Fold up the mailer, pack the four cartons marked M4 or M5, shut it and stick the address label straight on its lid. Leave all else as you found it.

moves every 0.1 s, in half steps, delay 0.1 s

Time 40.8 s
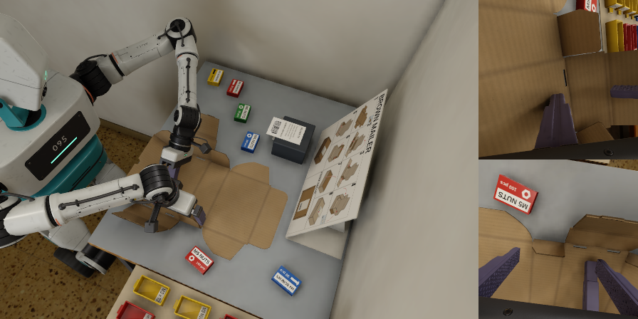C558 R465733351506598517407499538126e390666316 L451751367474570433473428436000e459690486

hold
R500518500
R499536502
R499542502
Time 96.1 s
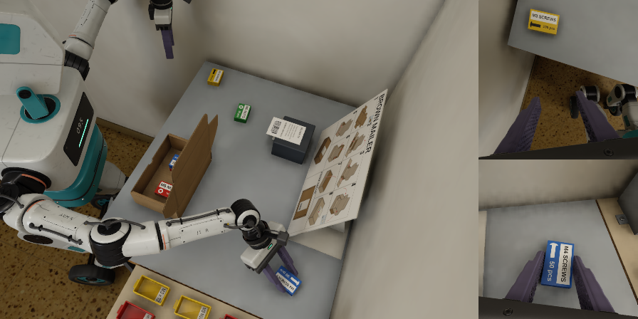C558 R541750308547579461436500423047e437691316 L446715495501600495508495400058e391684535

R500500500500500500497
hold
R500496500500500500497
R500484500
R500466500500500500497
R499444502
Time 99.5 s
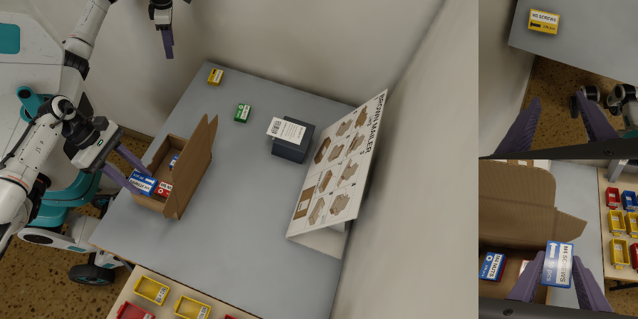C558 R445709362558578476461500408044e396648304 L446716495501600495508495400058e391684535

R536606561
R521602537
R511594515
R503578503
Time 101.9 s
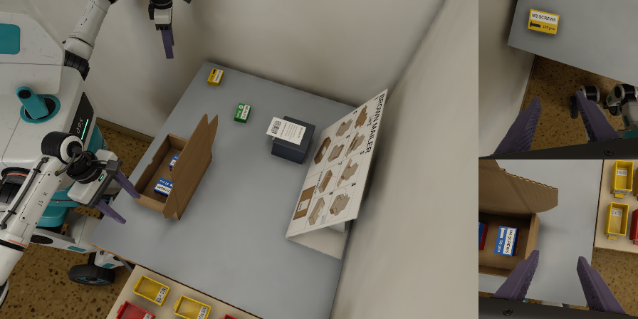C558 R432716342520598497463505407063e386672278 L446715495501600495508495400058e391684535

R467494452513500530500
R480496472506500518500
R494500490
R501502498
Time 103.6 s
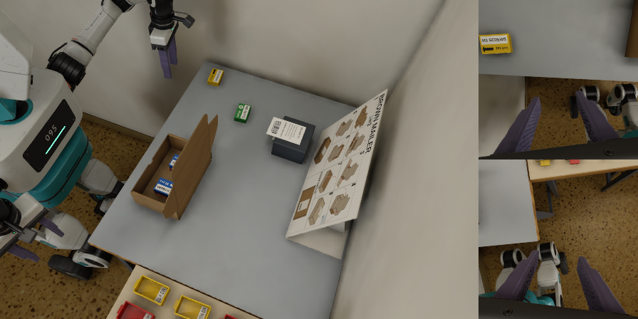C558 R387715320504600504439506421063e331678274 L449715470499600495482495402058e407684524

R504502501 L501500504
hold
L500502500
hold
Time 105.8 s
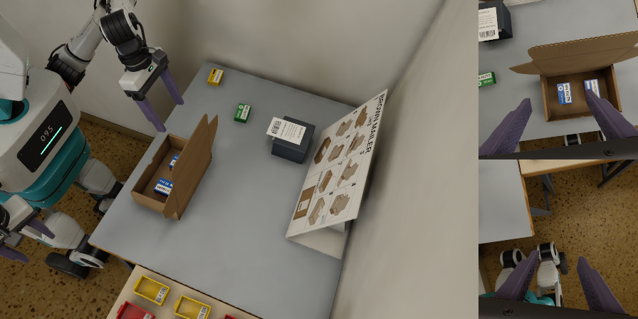C558 R384716320504600504437505422063e326678275 L460687398530594488462500407089e420652476

L534452418
L545448437
L550466457
L553494472
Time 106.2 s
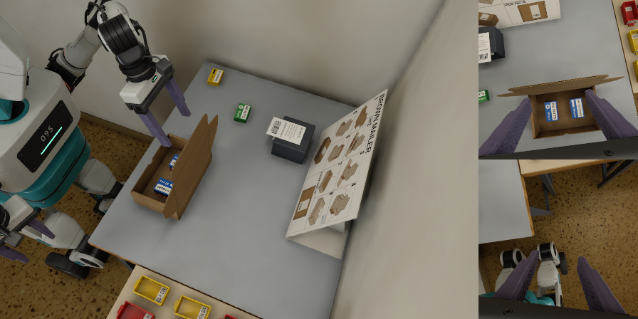C558 R384716320504600504437505422063e326678275 L468677381531594487462500407089e419650451

L540504488
hold
hold
hold
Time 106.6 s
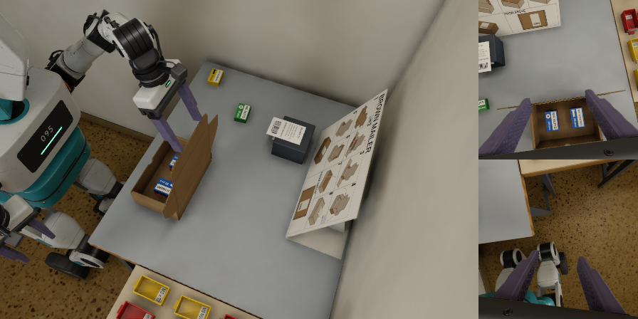C558 R383716320504600504437505422063e326678275 L474677379531594487462500408089e419653442

hold
hold
L502500501
hold
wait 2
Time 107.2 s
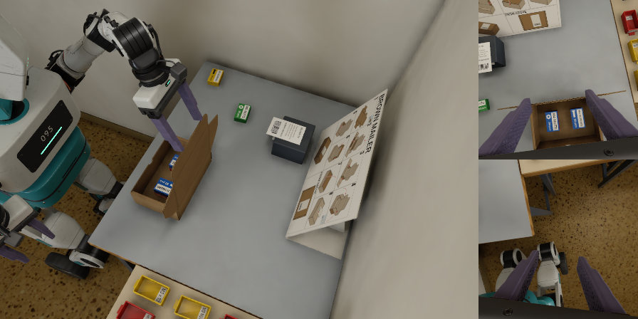C558 R384716320504600504437505422063e326678275 L475677379532594487462500407089e419653442

L498516499
L498532501
L501528502
L499516502e502498515
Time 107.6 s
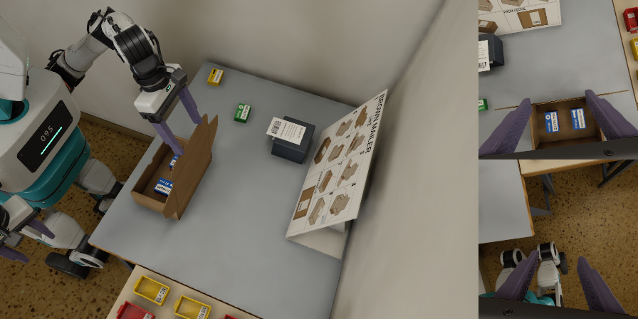C558 R384716320504600504437505422063e326678275 L475681379532594487462500407089e421654445

L493510502
L486514505
L486520505
L489524503
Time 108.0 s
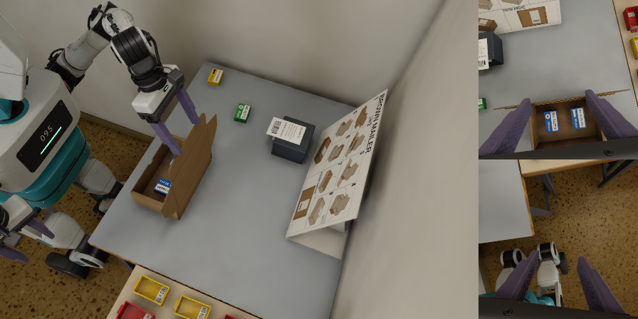C558 R383715320504600504437506422063e326678275 L473682380533593486462500407089e421653449

L489528503
L489530503
L491532502
R508500500500496500476 L491534502
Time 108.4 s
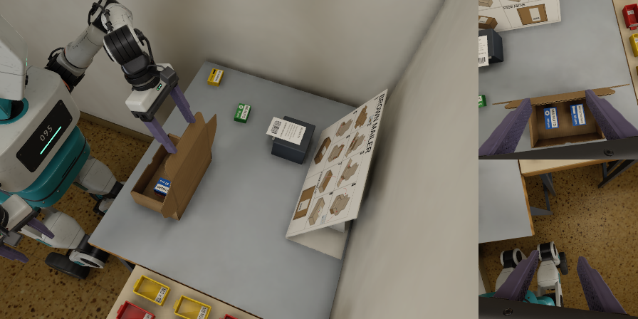C558 R383716320504600504437506422063e326678275 L469683381534593486462500407089e421652454

R535492507498480499500 L491532502
R564482515498460499500 L491528502
R586478520497446497500 L489522503
R593476522497440495500 L484520504
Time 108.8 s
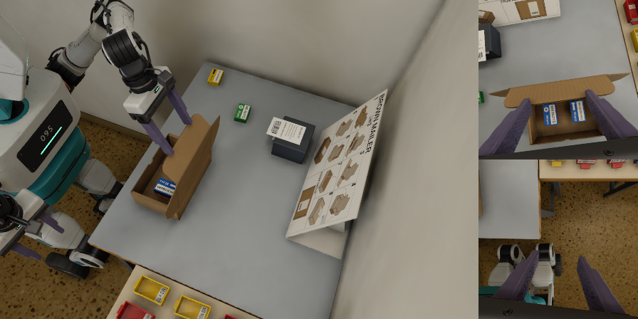C558 R393713322503600504455505411053e333674277 L467686382532594486462500407089e422652456

R595474523497440495500e576464534 L482522506
R598474521497438495500e577470539 L480524505
R597476523495438495500e578478541 L480528507
R597476523495438495500e577484545 L480530505
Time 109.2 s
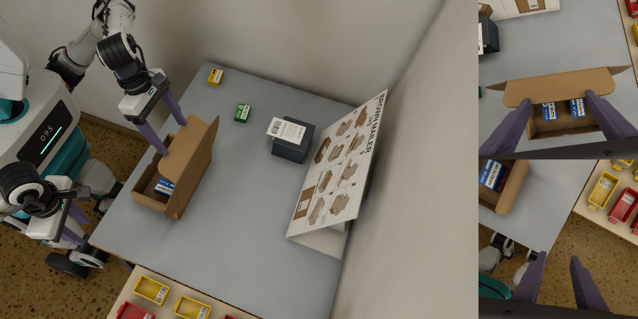C558 R414707327504600503501503400039e351666284 L463690384532594487462500407089e422652460

R597474523497438495500e576490551 L484532504
R596476521497438495500e574494557 L489534501e501504513
R597478523496438493500e573496562 L496536499e502504509
R597480525496440493500e573498571 L496532501
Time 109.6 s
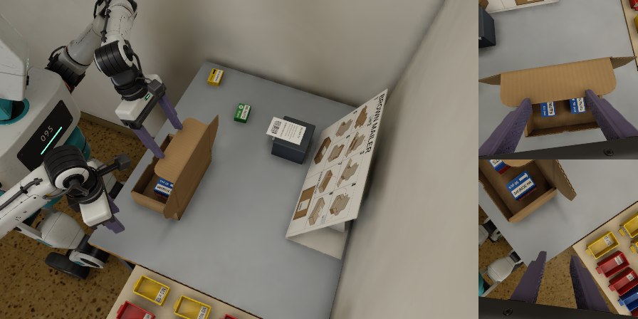C558 R435702333505600503547500412039e369664296 L460696385532594487462500407089e422653464

R590488528497458495500e568500573 L482520506
R582496528499476498500e559502575 L473504518502506501460
R566500523499490498500e546504570 L489494551507530504460
R549502519 L515490586513554507460
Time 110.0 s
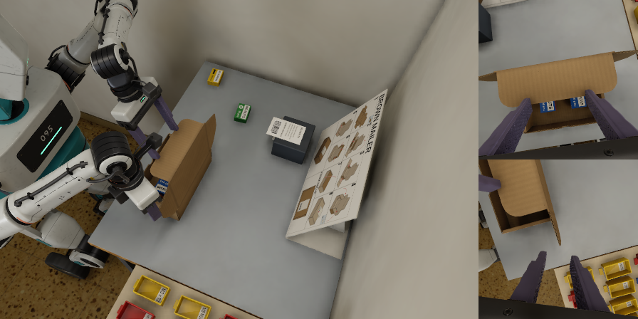C558 R455700339506600504570499429039e387664317 L456698390530594486453502412089e423654471

R530502512 L532492606516566510500
L541490606518570511500
L556492593518570511467e516530525
L574494579518570509500e518520494
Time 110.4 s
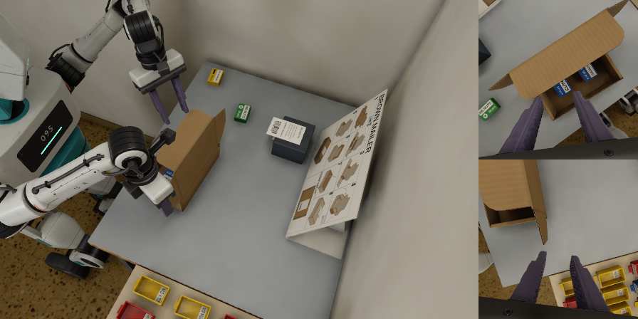C558 R459700341506600503570498429039e389665321 L463696410517597485419505442041e426661483

L587502554518568509500e526516455
L594510529517564506500e529512421
L584518501512546503500
L569522483508524502500
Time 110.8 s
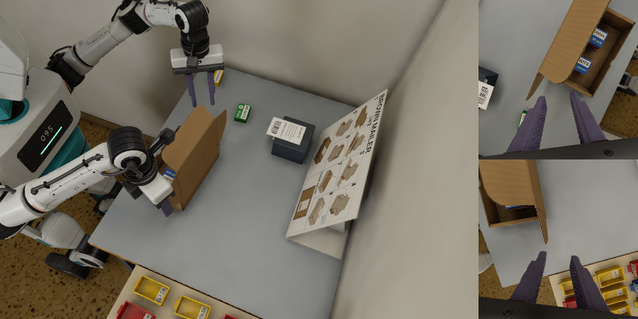C558 R459700341507600503570497428039e389665321 L482697420503600491401502488039e431665474

L541516484504510499500
L515506491
hold
hold
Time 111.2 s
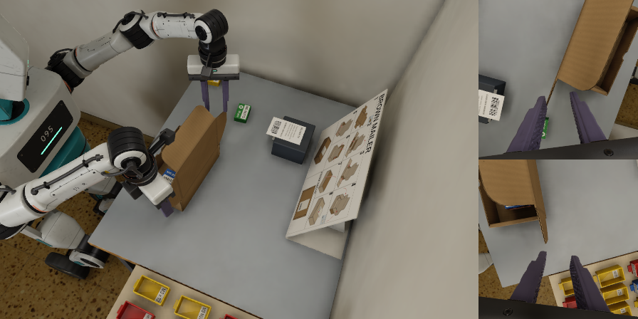C558 R459700341507600503570497429039e389665321 L489700418502600493400502496039e434667462

hold
hold
R497500518500506500500 L516500510500506500500
R497500534500512500500 L530500520500512500500
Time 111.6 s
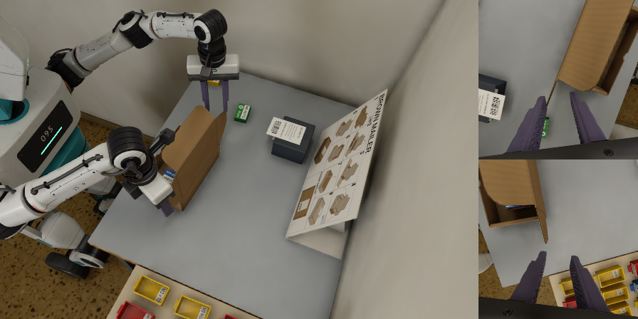C558 R459700341507600503569498428039e389665321 L490700418503600493400503496039e434667462

R498500539500512500500 L531502523500512500500
R498504532500510500500 L527504517500512500500
R500520523506506500500 L513520505497508505500
R504536516513502499500 L502538494494502509500
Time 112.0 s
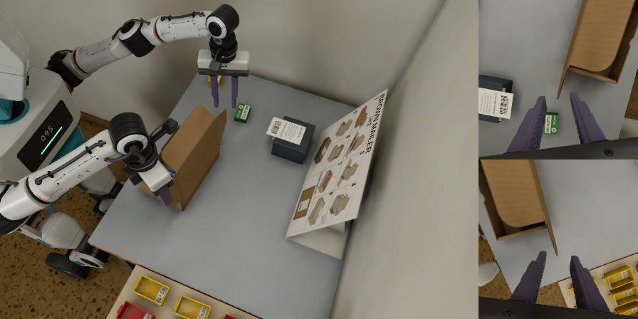C558 R458702350507600504563498422039e389665322 L496702422500600491400501506039e435669454

R506542510514500502500 L498544491494500509500
R504538509510500501483 L494536492494500507483
R494524509502498492500 L489522501494500498500
R481510510495498486500e469488459 L481510510493502488500e494500602
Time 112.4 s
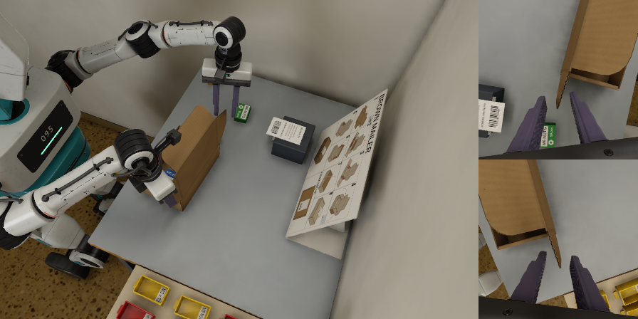C558 R459709351508599511563504422039e390669317 L495709420496599488400496506039e437673459

R474500512492498483500 L476502514490502483500
R470502513489498480500 L469502517489502480500
R465506516487496478477 L464506518488504476478
R469504515490496483500 L469504515490504481500
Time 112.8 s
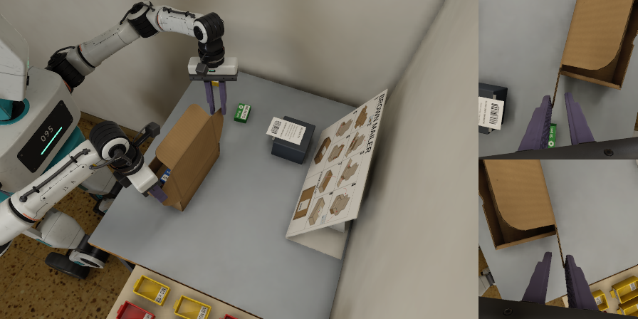C558 R453710354522598503564488424013e383666309 L489710424510598481401512507012e434674482

L485502509
R497502495
R500502494499502502500
R494502500501516498500 L493502502498486499500
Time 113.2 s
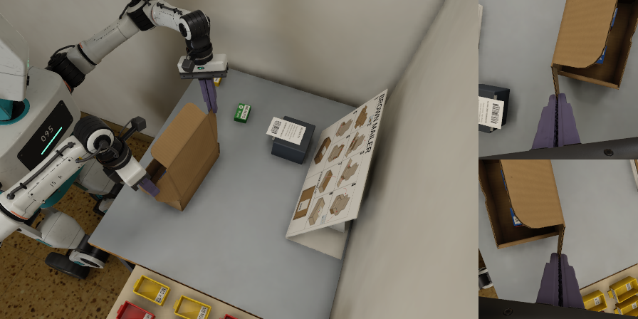C558 R451711356527596501565483426002e379665305 L486711425515596477402518509002e431676493

R487504511503536495500 L482504504494466500500
R484504521506552491500e489476512 L472506503489448501500e481498532
R483506525508562492500e491470520 L469506498487438503500e479494532
R486506531513568491500e496470532 L467508493486432505500e481494524
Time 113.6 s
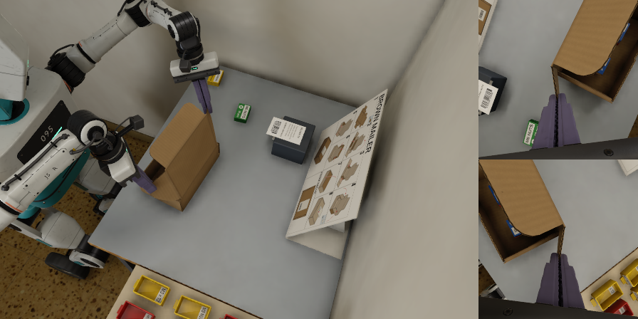C558 R447712360533594495533483407002e377660307 L481712425523594476405517473002e427676500

R491508535515574491500e502472542 L466508487484428506500e486492515
R495508536515574489500e506472549 L467508483484428506500
R499506535513570489500 L470506480482430506500
R502504532513560489500 L476506479484438504500
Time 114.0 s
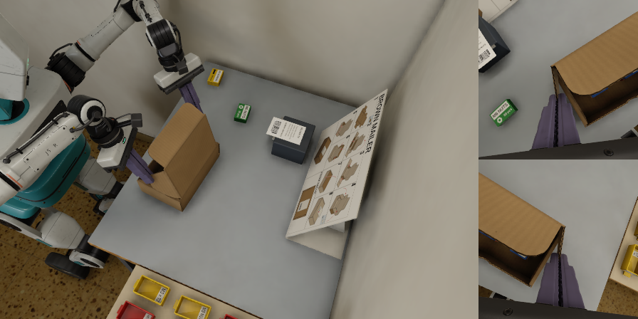C558 R446714368536592485479493403002e377654317 L474714421532592479433507426002e425674502

R506504526511550490500 L482504481487450503500
R503506521507538489500 L485506486485462500500
R498508516504526486500 L486508492487474495500
R493512513498512483500e485482517 L486512498488486489500
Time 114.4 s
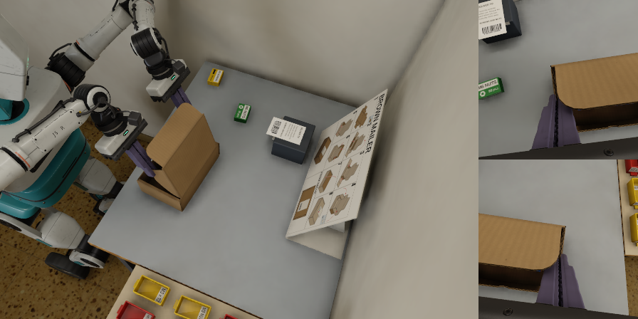C558 R447715372538590480452500412002e379652324 L471715418538590481456499410002e425673501

R487518509493504480500 L486518505488494482500
R483522508487498478500 L487522509490502477500
R482522506485492479500 L489524512492508475500
R483524502484488481500 L491524512494512476500e474532545
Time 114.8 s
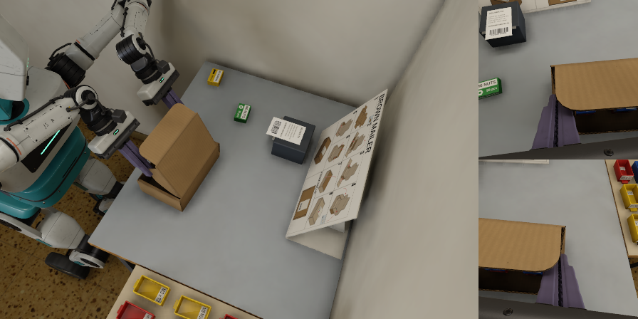C558 R444719374552581472450502413002e375648328 L468719419553581474458498409002e421678509

R485524500482488481500 L491524512496512476500
R489518501487492486500 L492518508498508483500
hold
L500502500
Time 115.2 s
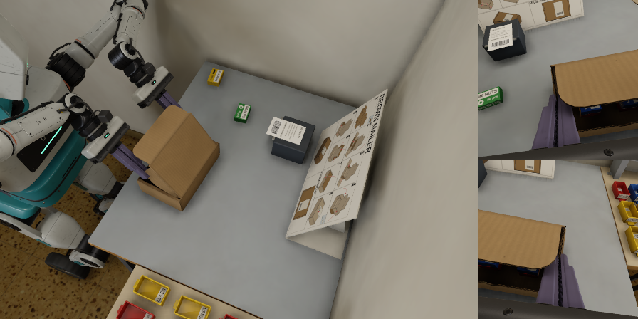C558 R441723374564570468457498410002e373645332 L466723422564570467452502412002e416685518

R500502500 L500502500
L500502500501500502520
hold
hold
hold
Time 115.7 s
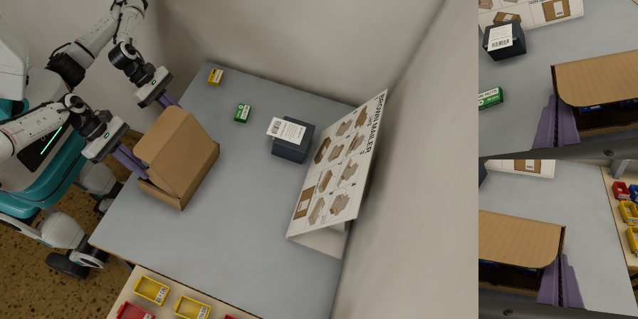C558 R441723374563570468457498410002e373645332 L466723422563570467452502412002e415685518

hold
hold
hold
L492488508504500507500
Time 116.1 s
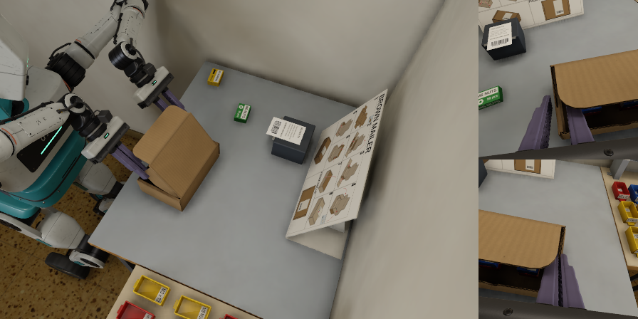C558 R441723374564570468457498410002e373645332 L466723421563571467452502412022e416685518

L477472519508500517500
L484464537506484524500
L510470558502460532500
L523466556498442539500e511456466
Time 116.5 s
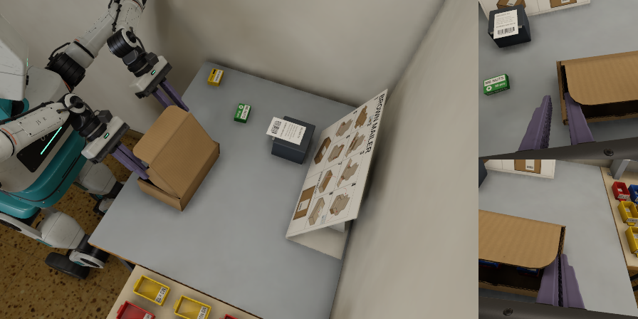C558 R441723374564570468457498410002e373645332 L463717428554580475460499408022e415682517

L523450537495430544500
L514434516497426545500
L505428497497426545524
L497434479497424545500e519430397
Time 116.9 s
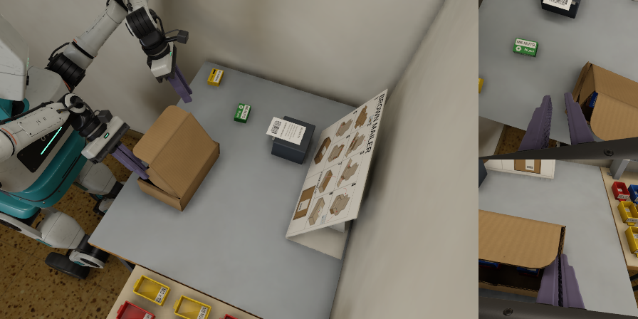C558 R441723374564570468457498410002e373645332 L467705435531595496513491401022e419670505

L489448462497424545500e508430390
L483468448497426545500e503446393
L477492436495426542500e515478405
L475508429496432538500e522502423
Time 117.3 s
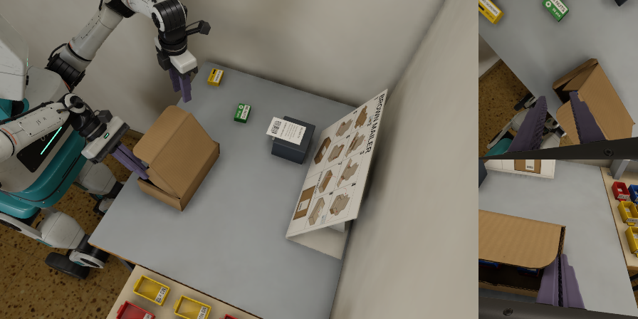C558 R441723374564570468457498410002e373645332 L464695425496600501567503425045e422656481

L474514425495442534500
L477524436496460522500
R500502500502500501520 L484542459497484510500
L491538479
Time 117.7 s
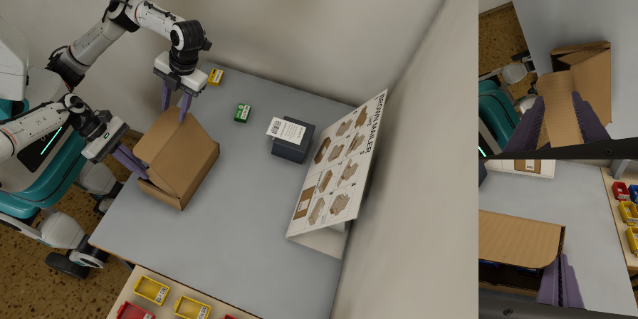C558 R441723374564570468457498410002e373645332 L458700410476597494587519454046e427658468

L498518493
hold
hold
hold
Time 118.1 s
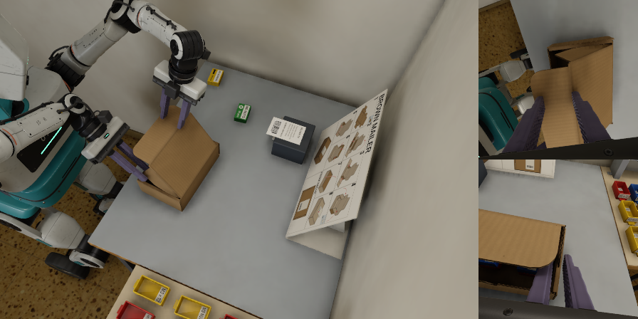C558 R441723374563570468457498410022e373645332 L458704409475597493587519454046e428659469

hold
R489488503502500507500
R473470509508500517500
R464468497522520520500
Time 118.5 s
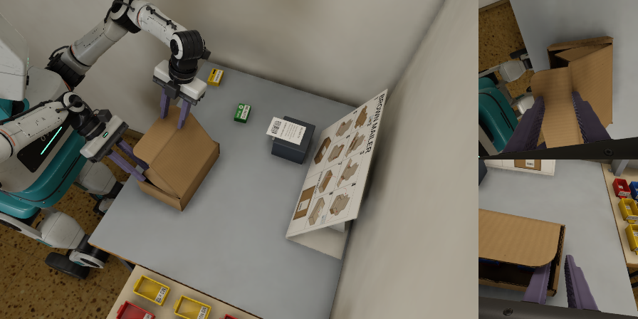C558 R439721375561574470457498410022e372645331 L458704409475597493587519454046e428659469

R466482472535550517500e487500472
R473494460543572515500e490504468
R480500458548582515540e496512462
R496512460549584517540e507522458
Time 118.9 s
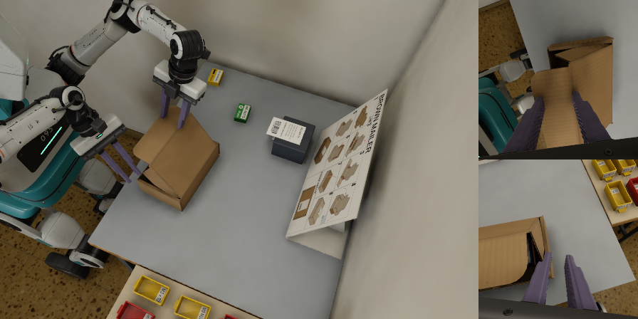C558 R433717369538588473424514436022e369645324 L458704409475597493587519454046e428659469

R513520466549584517540e515528458
R525526476550582515540e519534459
R531528483550582515540e519536459
R537532493546578514530e519536466
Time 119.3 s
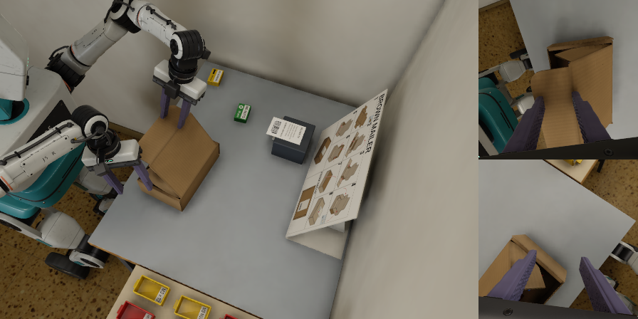C558 R436722362515599494401515502082e372651315 L458704409475597493587519454046e428659469

R540536504542570513500e519536474
R537540518529548510500
R533542531512520503500
R523540531
